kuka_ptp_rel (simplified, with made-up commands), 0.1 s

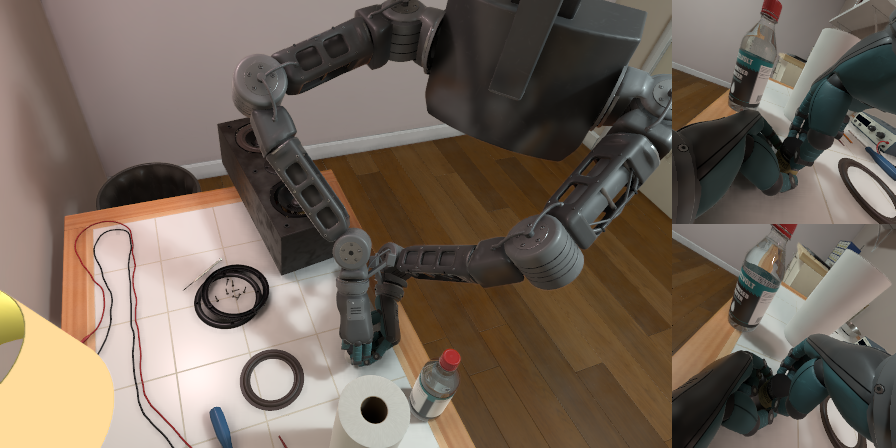R joints 81 34 -124 104 -154 35 -104, 478 -62 48, -1 0 -100, 81 58 0, 31, tips 14 23 124, 24 70 125, 6 70 125, -10 44 56. L joints 64 -10 -136 77 -164 93 29, 474 -60 13, 75 -38 -54, -46 -89 -1, 21, tips 15 -22 124, 15 -71 125, 6 -45 63, -11 -43 56. Torso joints 466. Base. Camera 948 75 937, -62 -29 -73, -49 87 8

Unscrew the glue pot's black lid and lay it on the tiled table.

R: PTP_REL {A1 1.72, A2 -0.44, A3 -2.08, A4 -0.78, A5 1.77, A6 -4.25, A7 -3.54}
R: GRIP(16.7)
L: PTP_REL {A1 -0.10, A2 -0.06, A3 -0.03, A4 -0.11, A5 -0.02, A6 -0.02, A7 0.02}
L: GRIP(5.3)
